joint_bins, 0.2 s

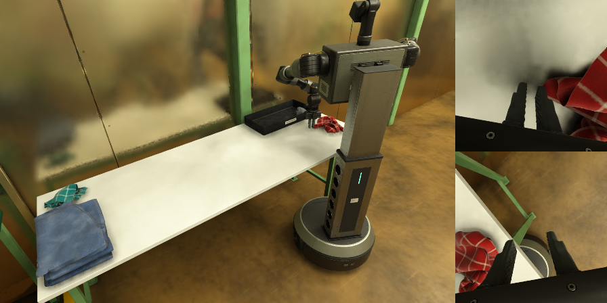R joints 86 41 -107 107 -64 -15 -29, 509 -266 171, 15 8 -98, 4 -100 -7, 43. L joints 69 8 -117 94 -61 -23 -3, 395 79 19, 0 -1 -100, 3 -100 1, 14. Torso joints 875. Base. Camera -1306 793 964, 84 -4 -54, -9 -99 -7

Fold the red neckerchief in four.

128 128 128 128 128 128 128 100 124 129 134 128 126 124 151 20 128 128 128 128
